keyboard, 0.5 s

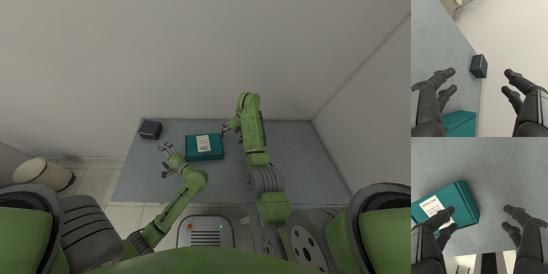R 150 629 443, -11 99 3, 95 11 -29, 89, tips 18 -53 147, 18 52 147, -18 52 147, -18 -52 147. L -208 630 330, -70 34 62, -7 -91 42, 89, tips 19 53 147, 18 -52 147, -18 -52 147, -18 52 147. Base. Head 0 55. Camera 796, 0 82 57, 100 0 0

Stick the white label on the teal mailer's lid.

R> d54 r10 w9 e7 j2 L> d1
